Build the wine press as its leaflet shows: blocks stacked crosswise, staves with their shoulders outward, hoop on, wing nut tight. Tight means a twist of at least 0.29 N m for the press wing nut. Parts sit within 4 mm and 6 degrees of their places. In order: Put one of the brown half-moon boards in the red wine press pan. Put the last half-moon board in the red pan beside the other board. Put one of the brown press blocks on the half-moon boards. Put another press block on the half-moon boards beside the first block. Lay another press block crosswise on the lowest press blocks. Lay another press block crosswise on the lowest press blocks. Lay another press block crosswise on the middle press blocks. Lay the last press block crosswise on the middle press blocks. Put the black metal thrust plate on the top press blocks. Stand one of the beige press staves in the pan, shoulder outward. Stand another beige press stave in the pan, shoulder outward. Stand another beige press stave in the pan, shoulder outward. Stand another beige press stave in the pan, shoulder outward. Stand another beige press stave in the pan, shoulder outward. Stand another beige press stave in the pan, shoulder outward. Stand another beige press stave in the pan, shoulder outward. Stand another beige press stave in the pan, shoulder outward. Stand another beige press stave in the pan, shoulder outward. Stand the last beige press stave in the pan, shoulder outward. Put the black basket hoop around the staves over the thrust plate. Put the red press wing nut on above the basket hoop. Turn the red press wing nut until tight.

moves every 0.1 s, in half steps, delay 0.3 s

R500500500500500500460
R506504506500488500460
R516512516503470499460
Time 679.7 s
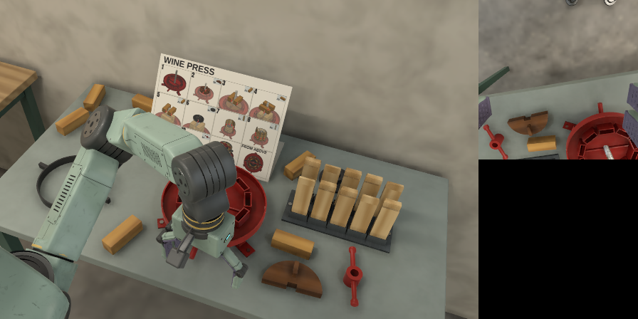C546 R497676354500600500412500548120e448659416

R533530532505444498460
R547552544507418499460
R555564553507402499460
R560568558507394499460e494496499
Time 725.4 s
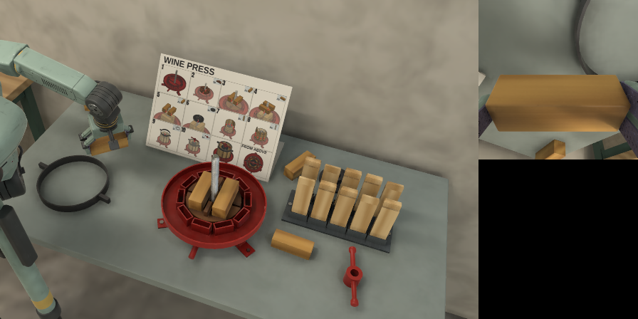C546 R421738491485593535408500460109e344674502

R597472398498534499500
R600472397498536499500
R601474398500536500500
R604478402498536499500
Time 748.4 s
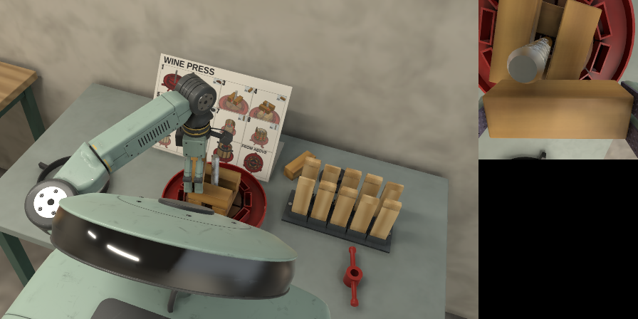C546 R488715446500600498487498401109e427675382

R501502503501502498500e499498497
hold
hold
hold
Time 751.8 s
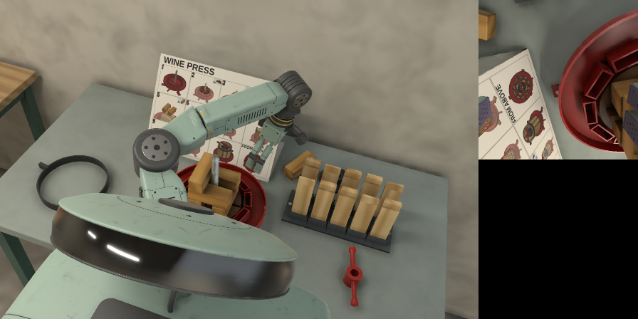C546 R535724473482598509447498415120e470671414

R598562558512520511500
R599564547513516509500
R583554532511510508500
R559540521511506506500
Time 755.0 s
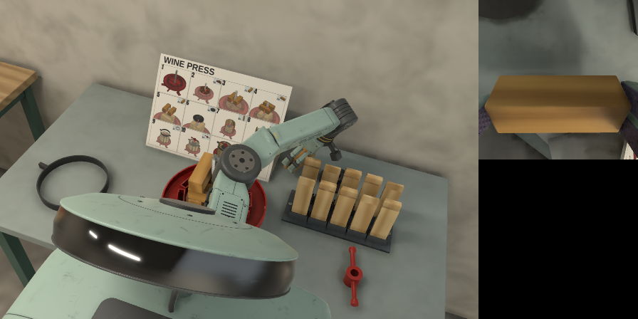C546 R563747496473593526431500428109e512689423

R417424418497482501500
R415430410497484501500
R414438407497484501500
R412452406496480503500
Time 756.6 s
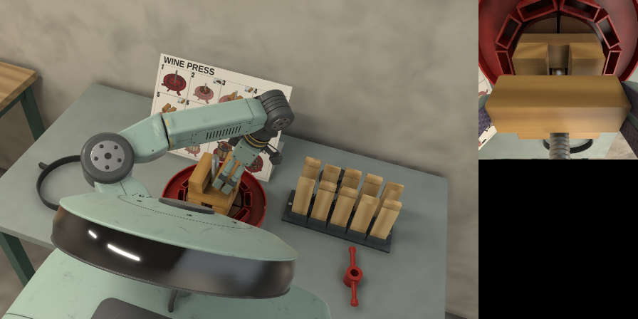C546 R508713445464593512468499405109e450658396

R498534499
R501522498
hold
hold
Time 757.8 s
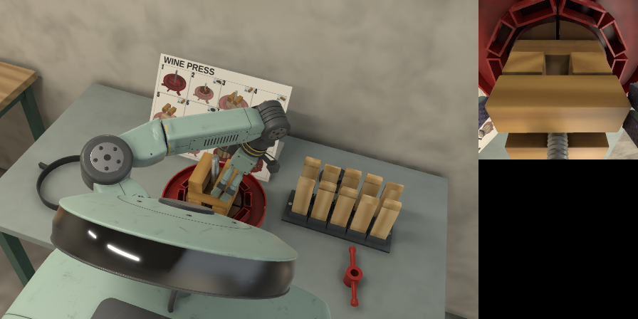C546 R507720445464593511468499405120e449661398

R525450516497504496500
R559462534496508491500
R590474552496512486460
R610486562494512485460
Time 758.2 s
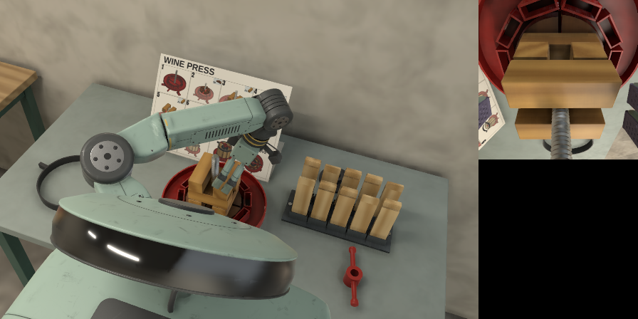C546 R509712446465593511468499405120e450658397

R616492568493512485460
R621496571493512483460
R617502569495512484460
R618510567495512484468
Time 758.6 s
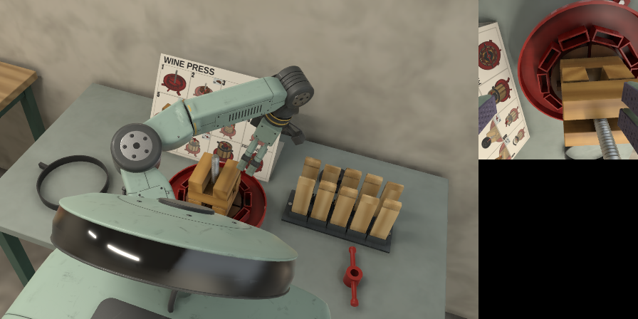C546 R527707457474596509461498408109e462659405

R619520565494510481500
R617532562494508481500
R614538558493508483500
R596536546494506485500
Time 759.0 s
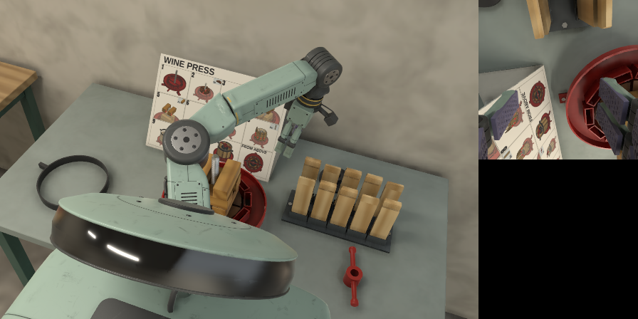C546 R551707471486599505453498412073e485665416

R570530531497504489500
R536516517
R514508508502502496500
hold
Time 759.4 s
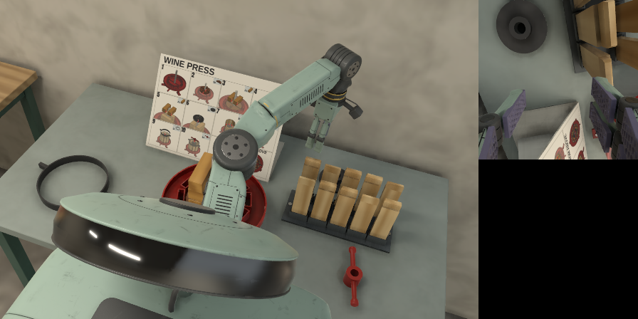C546 R572714481498600499449498414064e510674419

R499500502
B501500500
B509498500
B520494501
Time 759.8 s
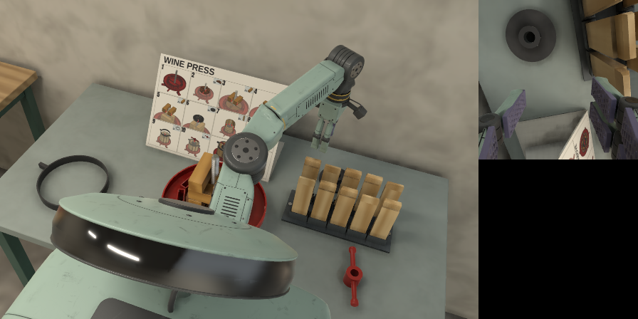C546 R575716483500600499448499414064e515676419

B529492501
B526493501
hold
hold
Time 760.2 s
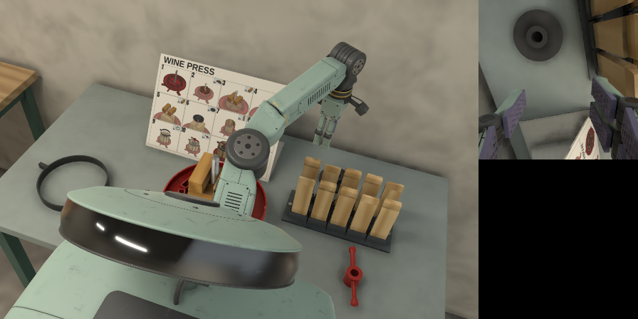C546 R577715487500600500448500414064e517676422

hold
hold
hold
hold
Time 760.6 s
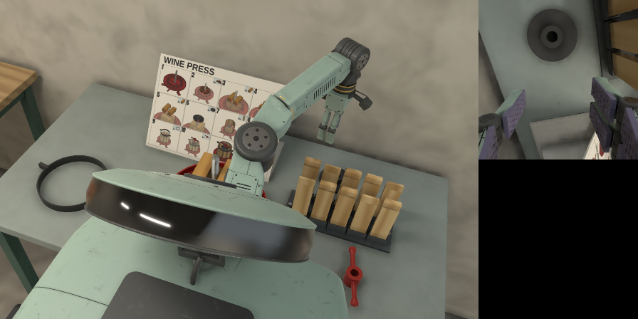C546 R580715492500600499449499414064e521676428

hold
hold
R503506499
R515532497
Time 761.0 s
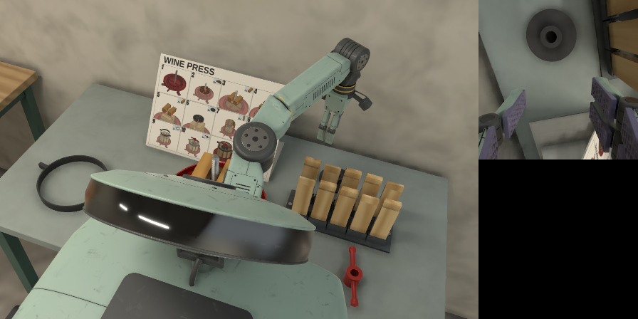C546 R580716492500600499449500414064e521676428

R529568493500502500500
R545606488500504500500
R552622485500504500500
R548610483500504500500
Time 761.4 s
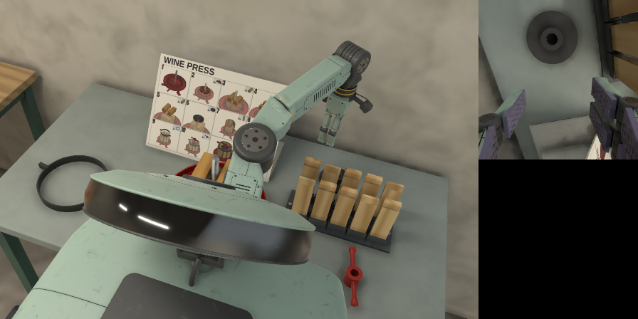C546 R582720491500600500449500414064e521677428

R537588486
R520546493501502498500
hold
hold
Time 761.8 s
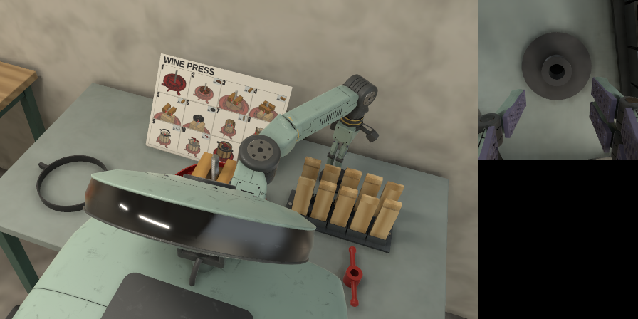C546 R592743489499600499446499416064e524688430

hold
hold
hold
hold
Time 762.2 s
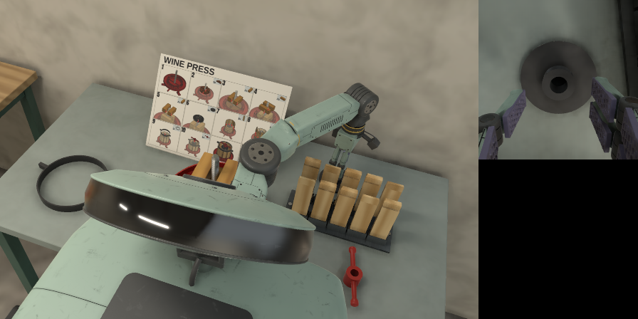C546 R593746488500600500446500416064e524690430

R500498500
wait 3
R500524500500496500500
R499548497500492500500
R499560497499492502500
R501552498
R502534501
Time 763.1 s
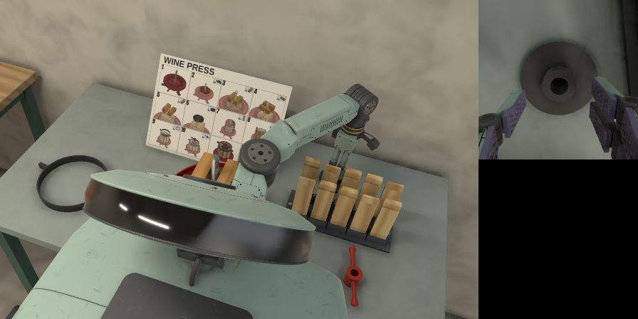C546 R593749488500600500447500415064e524691430

R500520500501500498460
R500508500501500498460
R498502499500500500460
R500500500500500500460
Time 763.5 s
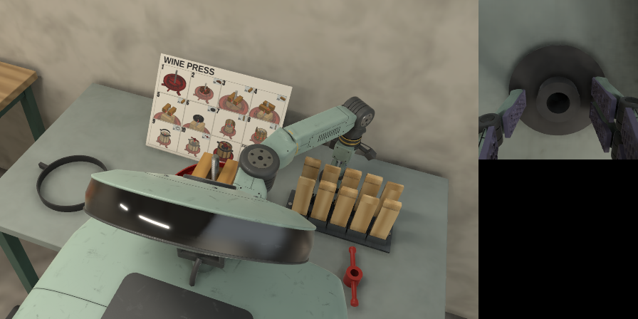C546 R593758488500600499449499414064e524696431

R500500500500500500460
R500500500500500500460
R500500500500500500490
R500500500500500500490
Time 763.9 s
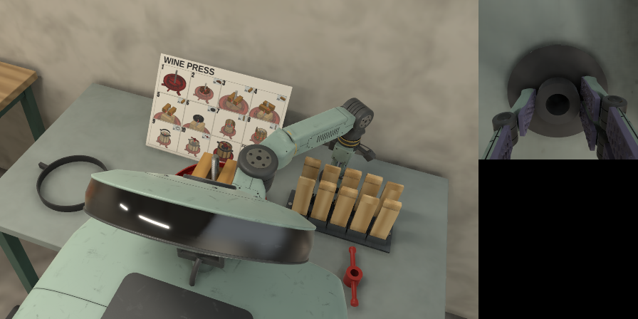C546 R593759488500600500449500414040e523696431

R500500500500500500490
hold
hold
hold
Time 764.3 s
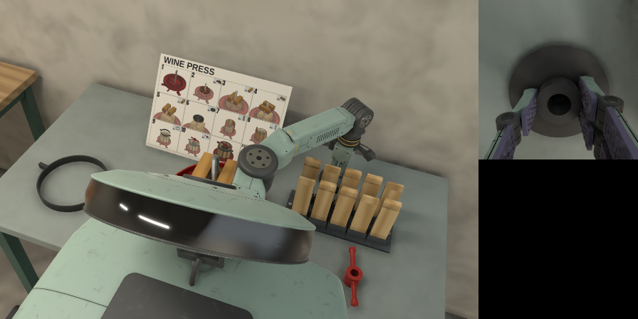C546 R593759488500600500449500414040e523696431

R500494500
R498468499
R495436502
R477400504
R456382506500498500500
R431386510
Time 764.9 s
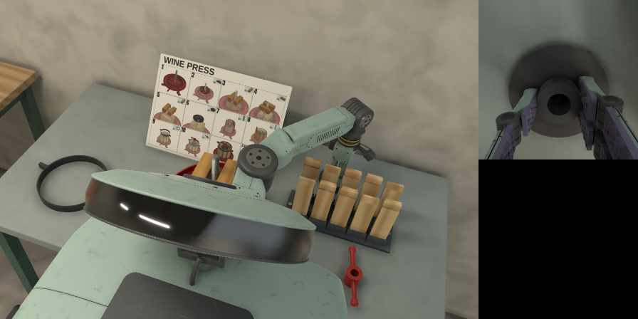C546 R593758488500600499449499414039e523696431

R412396511500496500500
R399408506
R397414496498494499500
R394416485497494501500
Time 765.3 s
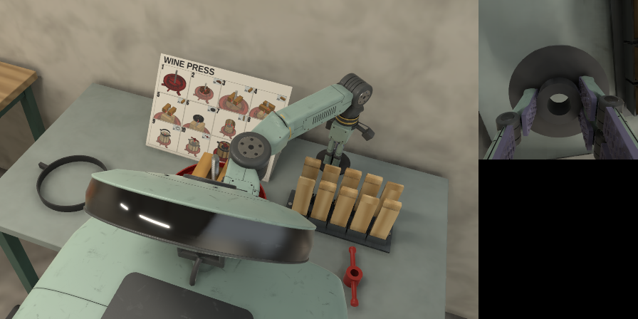C546 R586737489500600500450500413039e517685431

R395418475499494502500
R397420464499494502500
R396420457500494500500
R399424452498492499500
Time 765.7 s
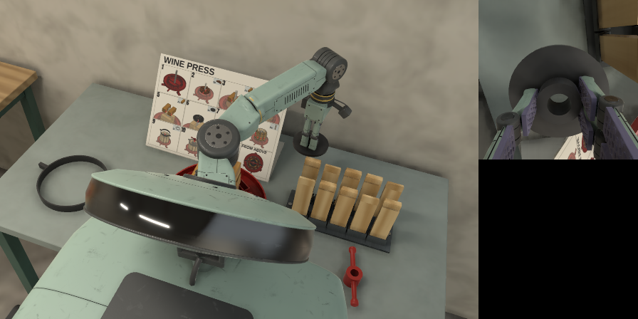C546 R565719488500600500453500412039e499676429

R401428448497492501500
R400430441497492501500
R400436436499492502500
R397450430499490502500
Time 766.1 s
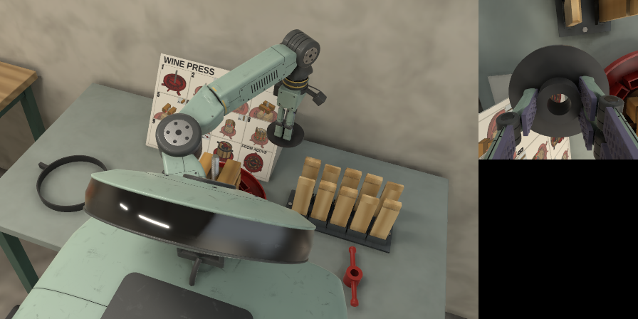C546 R544704480501600500457501410039e478667422

R394466424497490501500
R396486423498492499500
R396500423498494499500
R415508435498494499500
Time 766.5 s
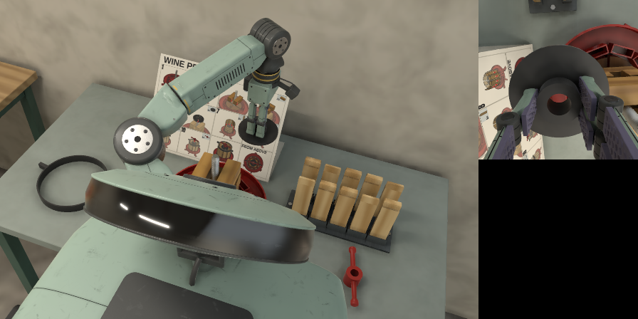C546 R523692467500600500463500407039e460661410

R437510449497496501500
R467506473
hold
hold
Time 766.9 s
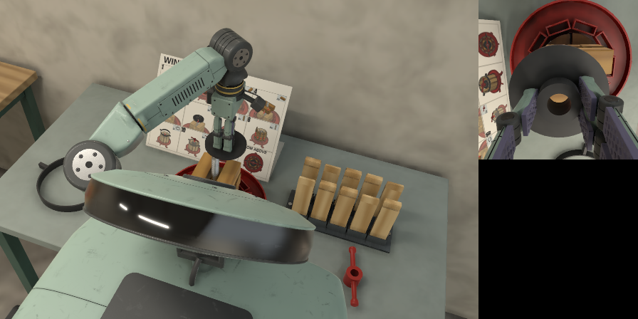C546 R504691452500600500467501406039e441663395

hold
R499518497
R499540497503500499500
R499552497
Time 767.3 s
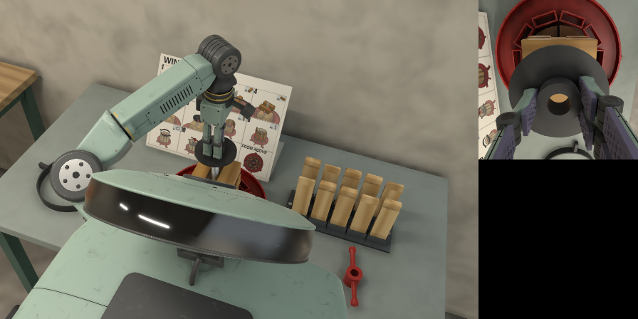C546 R500693448500600499468499405039e438664391

R501550498
R498550499
R500548500
R498528499
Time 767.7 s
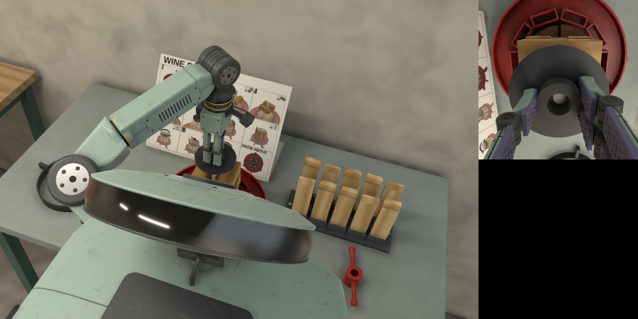C546 R500700448500600501468501405039e436668391

R501506498
hold
hold
R500500500500500500516
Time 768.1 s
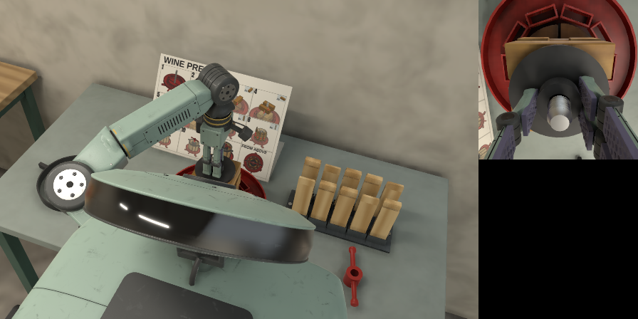C546 R499709448500600500468500405039e433672391

hold
hold
hold
hold
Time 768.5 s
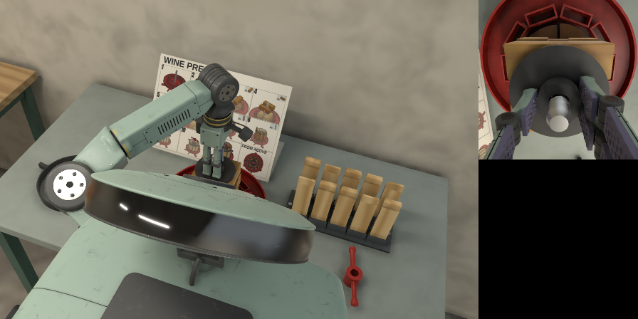C546 R499709448500600500468500405043e433672391

hold
R500496500
R500476500
R502450501
R506424501e521456500
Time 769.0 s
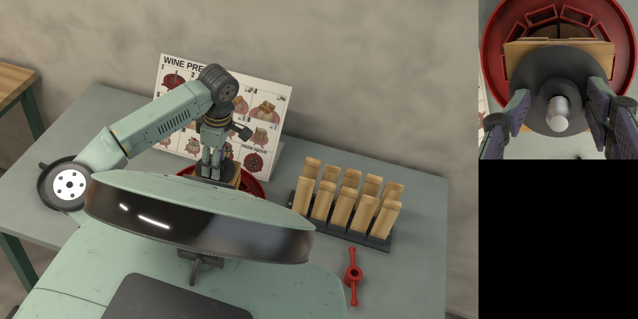C546 R499709448500600500468500405056e433672391

R515416501500498500500
R531440501
R552478505500498500471
R581516515500496500500
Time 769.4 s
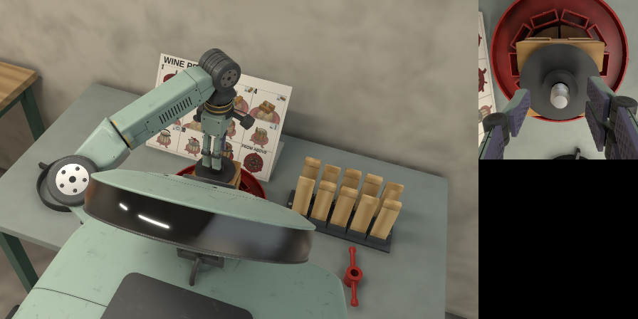C546 R500698448500600500468500405056e436667391

R606536524498494499500
R623542533
R628540540500496500500
R630540541
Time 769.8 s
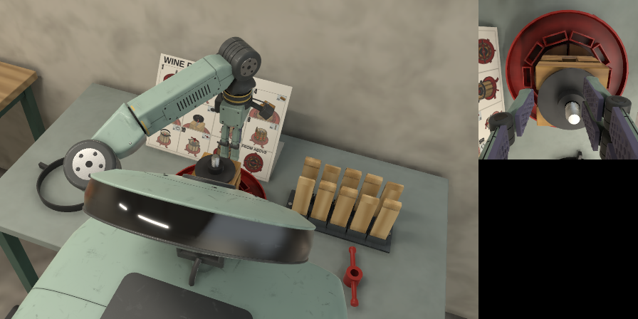C546 R513695450500600500470500405045e443662396

R628540540
R632544542501502498500
R622544539501506498500
R605538532503508499500
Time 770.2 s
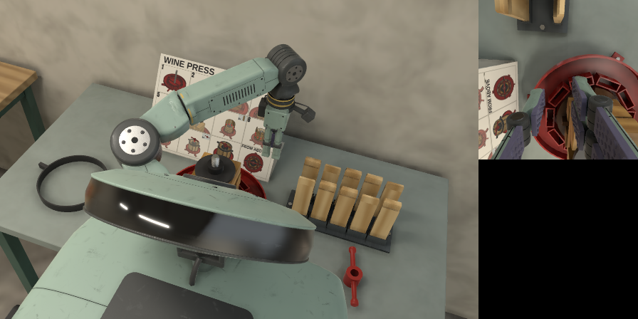C546 R539703458500600499473499404027e461662411

R581530524503506499500
R545518513
R515508506
R499500502
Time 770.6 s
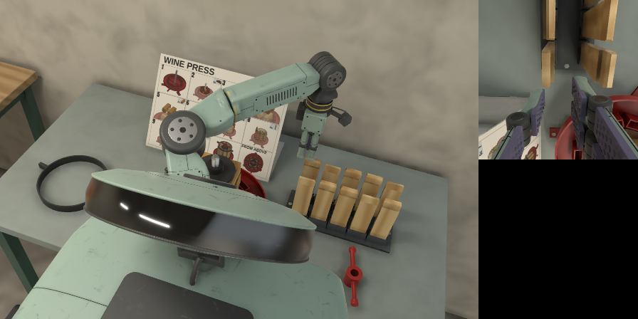C546 R562711466499600499469499405027e483665423

hold
R500504500
R500520500
R500536500
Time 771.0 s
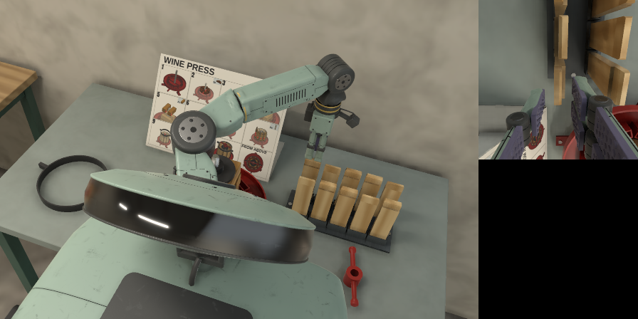C546 R566712467500600499468499405027e488667425

R500544500
R500540500
R500526500
R500514500500500500473
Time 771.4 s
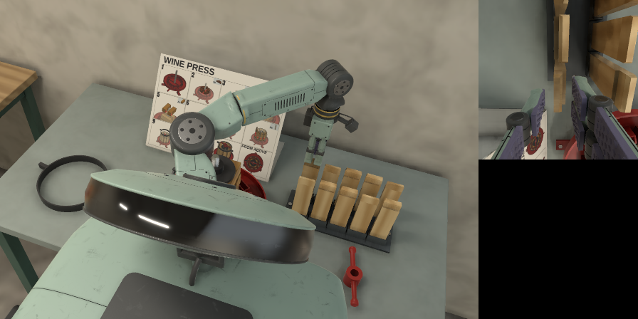C546 R566717467500600500469500405027e487668425

hold
hold
hold
hold
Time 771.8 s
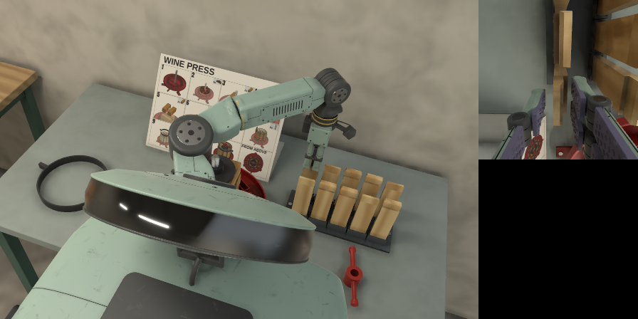C546 R566722467500600499468499405023e486671426

hold
hold
hold
R500496500
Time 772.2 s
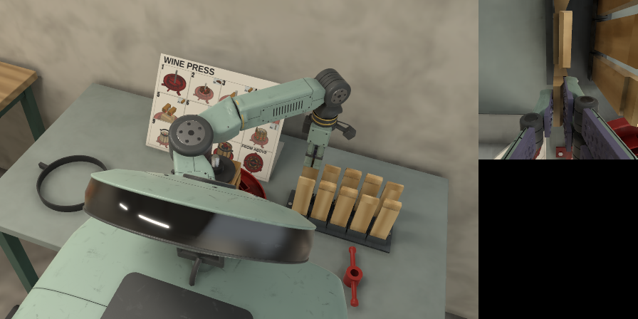C546 R566722467500600499468499405008e486671426

R500478500
R500460500
R496452498500496500500
R489456496500486500500
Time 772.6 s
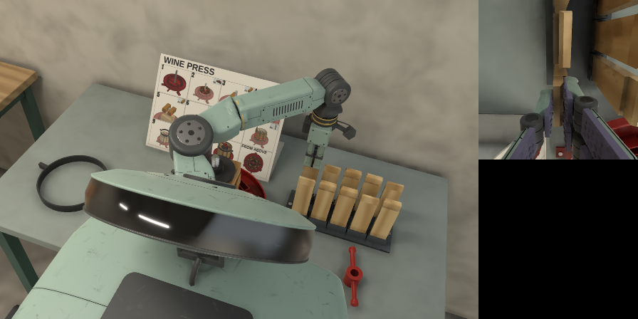C546 R566722467500600499468499405008e486671426

R469460490500460500500
R451466482500434500500e455476478
R435460473500414500500e441482475
R429458468499406502500e437488473
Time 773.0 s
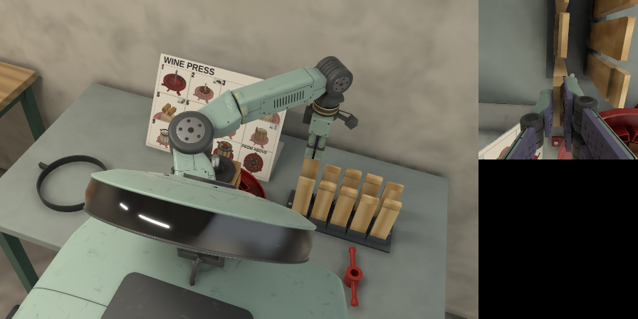C546 R564713466500600500475500403008e487667424

R428456465499402502500e438484468
R426458464499402502500e437478461
R422464464497402501500e434488462
R415472463497400501500e430486453
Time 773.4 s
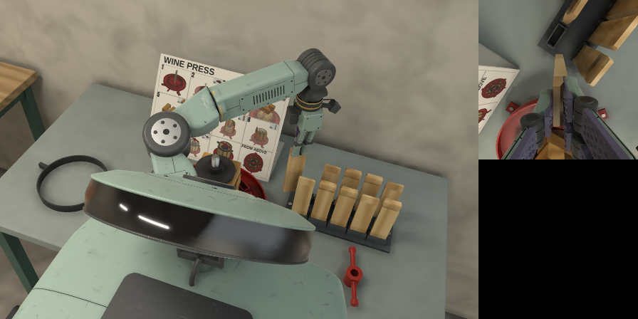C546 R551705460500600500536500407008e475663419

R414486465497402501500e427500453
R417496468499410502500e432504454
R429506475499424502500
R448506483499446502500
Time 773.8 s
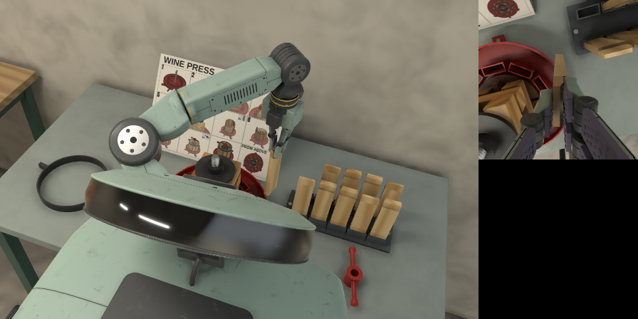C546 R535698453500600500587500452008e461660410

R475504491499472502500
hold
hold
hold
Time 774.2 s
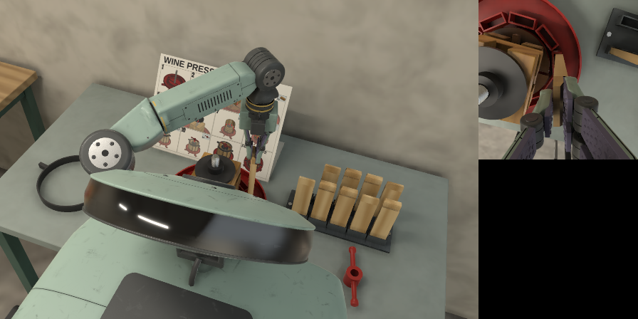C546 R522699448500600500600500497008e449659401

R498504499501502498500
R498510499
R498518499
R501524498
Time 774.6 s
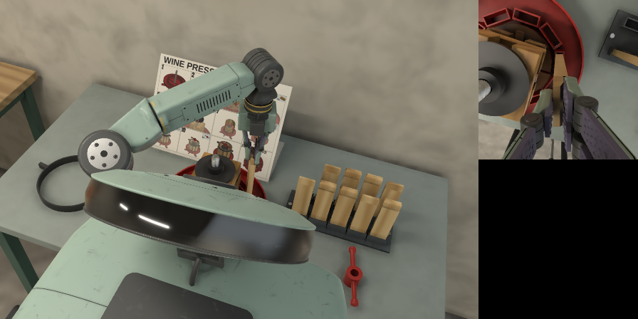C546 R522699448500600500600500499008e449659400

R501530498
R500532500
R500532500
R500528500
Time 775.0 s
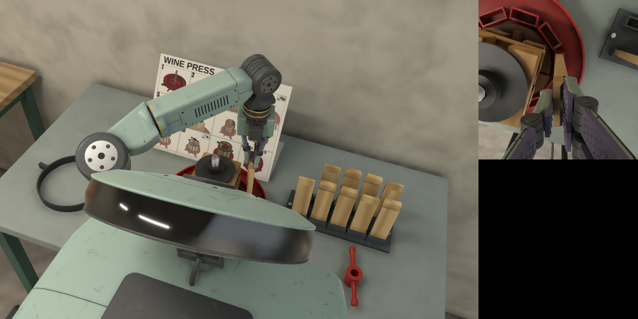C546 R522703448500600500600500498008e447661400

R500518500
hold
hold
R500502500500500500514
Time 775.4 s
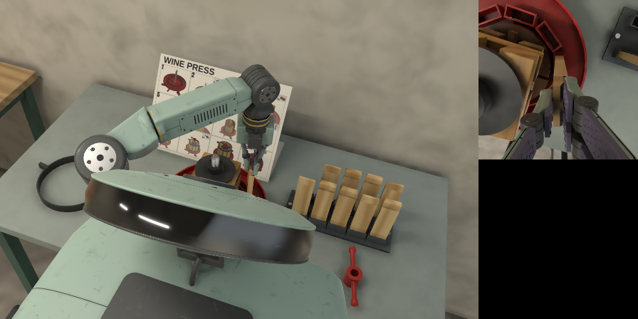C546 R522709448500600500600500498008e446663400

R500502500500500500513
hold
hold
hold
hold
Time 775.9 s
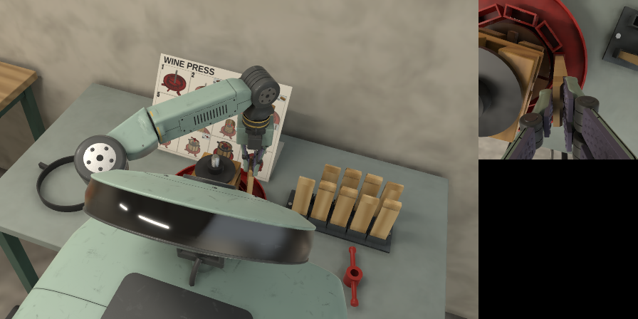C546 R522710448500600500600500498011e446663400

R500488500
R500466500
R504454500500496500500
R513456500500488500500e517486507
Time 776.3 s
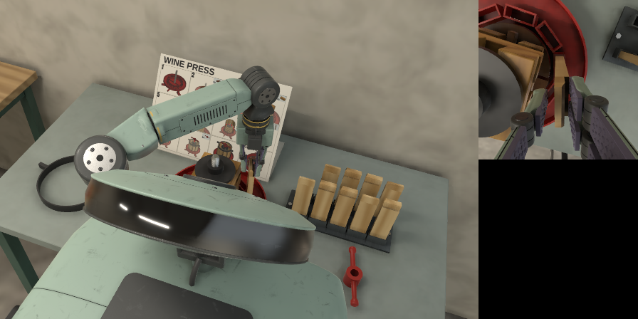C546 R522710448500600500600500498021e446663401

R535470503500468500500e528498524
R563484505500440500500e548500542
R588506505499418502506e563500551
R603526504499402502500e574508556
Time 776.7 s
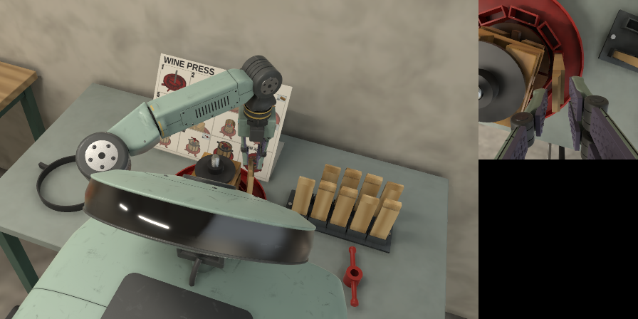C546 R523702448500600500600500502021e448660400

R604544502500400500500e573522558
R605550500500400500500e574520552
R594546499500412500500e569504536
R571534500500434500500e552500522
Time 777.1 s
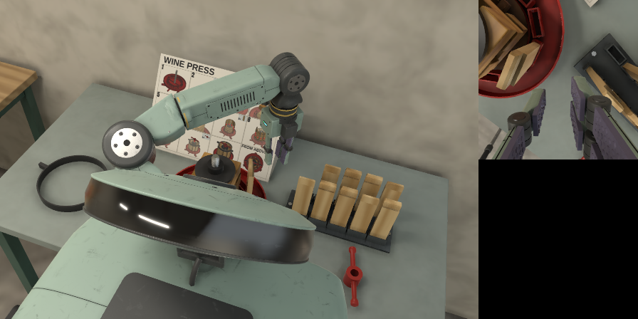C546 R539702449500600500585501552027e460661410

R543520501501456498500e533508516
R518510501501480498500e510508508
Re499504502
hold
